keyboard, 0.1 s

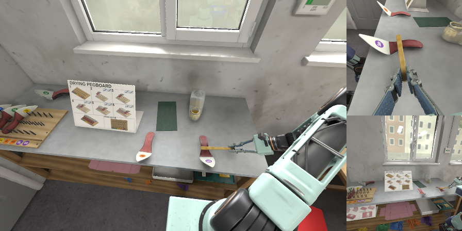R 332 719 384, -76 62 19, 1 -28 96, 13. Base. Head 6 49. Camera 763, 0 75 66, 100 0 0

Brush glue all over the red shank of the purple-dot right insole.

> d2 r1 w22 k5 x4
